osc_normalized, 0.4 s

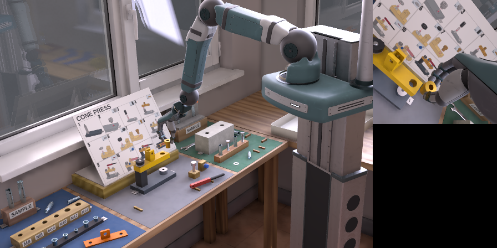R 295 -516 164, 0 0 -100, 39 -92 0, 22, tips 15 27 124, 23 64 125, 6 63 125. Base. Camera 1152 1265 1070, -43 -81 -39, -87 49 -5

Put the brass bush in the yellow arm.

[0.153, 0.022, -0.051, 0.001, -0.008, 0.062, 0.86, 0.000, 0.000, 0.000, 0.000, 0.000, 0.000, 0.000, 0.000, 0.000, 0.000, 0.000, 0.000]
